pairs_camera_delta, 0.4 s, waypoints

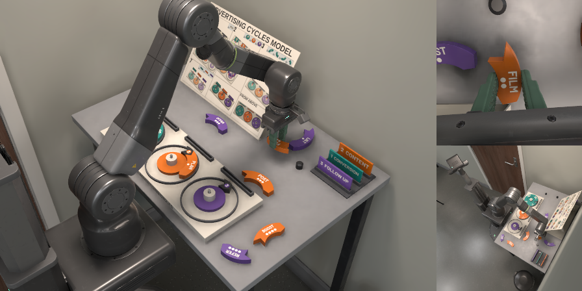R 177 -14 1461, 0 73 68, -72 47 -51, 30. Base. Camera 1040, 0 -73 -68

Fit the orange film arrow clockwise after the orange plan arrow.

position x=-76 y=-1 z=-42 rotation rx=+0.1 ry=-6.9 rz=-6.6 grip=-30 | base forward=+0 left=+0 turn_left=+0.0
